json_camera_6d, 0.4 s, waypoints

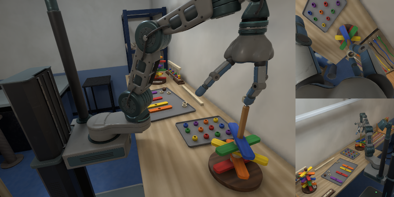R 270 -16 458, 8 91 42, 13 41 -90, 140, tips 0 -126 136, 32 0 163, 0 32 163, -126 0 136. Base. Camera 498, -8 -91 -42
{"arm": {"position": [0.270, -0.016, 0.458], "rotation": [0.988, -0.125, 0.088, 0.131, 0.405, -0.905], "gripper": 0.140, "thumb": [0.000, -0.126, 0.136], "index": [0.032, 0.000, 0.163], "middle": [0.000, 0.032, 0.163], "ring": [-0.126, 0.000, 0.136]}, "base": [0.000, 0.000, 0.000]}

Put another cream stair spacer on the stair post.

{"arm": {"position": [0.277, 0.058, 0.494], "rotation": [0.988, -0.129, 0.086, 0.131, 0.405, -0.905], "gripper": 0.137, "thumb": [0.000, -0.126, 0.135], "index": [0.028, 0.000, 0.163], "middle": [0.000, 0.029, 0.162], "ring": [-0.126, 0.000, 0.136]}, "base": [0.000, 0.000, 0.000]}
